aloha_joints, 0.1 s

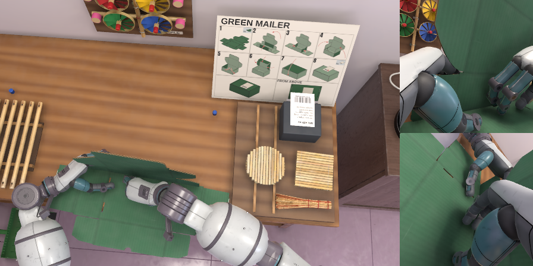R joints 70 17 -60 98 42 -64 -17, 702 162 845, 31 -4 -95, 25 97 4, 54, tips 21 21 153, 29 96 155, 6 96 154. L joints 44 16 17 76 90 -82 -35, 741 281 850, 0 -85 -53, -81 31 -50, 46, tips 27 -27 153, 30 -93 155, 5 -93 154. Torso joints 469. Base. Camera 461 -13 2100, 32 1 -95, 2 -100 0
[0.768, 0.284, 0.298, 1.320, 1.579, -1.434, -0.614, 0.38, 0.027, -0.027, 0.153, 0.030, -0.093, 0.155, 0.005, -0.093, 0.154, 1.226, 0.293, -1.054, 1.703, 0.731, -1.111, -0.294, 0.46, 0.021, 0.021, 0.153, 0.029, 0.096, 0.155, 0.006, 0.096, 0.154, 0.469, 0.000, 0.000, 0.000]

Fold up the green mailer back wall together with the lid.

[0.775, 0.278, 0.292, 1.264, 1.577, -1.431, -0.670, 0.41, 0.020, -0.022, 0.154, 0.031, -0.091, 0.155, 0.005, -0.093, 0.154, 1.204, 0.299, -1.051, 1.680, 0.740, -1.055, -0.319, 0.44, 0.029, 0.022, 0.154, 0.029, 0.096, 0.155, 0.006, 0.096, 0.154, 0.467, 0.000, 0.000, 0.000]
